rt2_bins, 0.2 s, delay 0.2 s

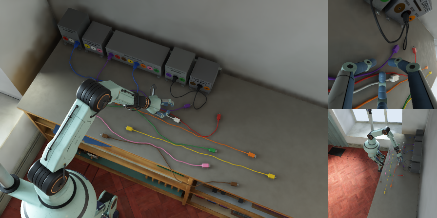R 566 -293 848, 43 -61 -67, -53 -77 36, 31, tips 0 -24 146, 20 11 146, -21 12 147. Base. Camera -202 -557 2512, 41 15 -90, 36 -93 0

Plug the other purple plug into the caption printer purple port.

0 131 118 130 128 128 120 195 128 128 128 128 128 128 128 128 128 128 128 128
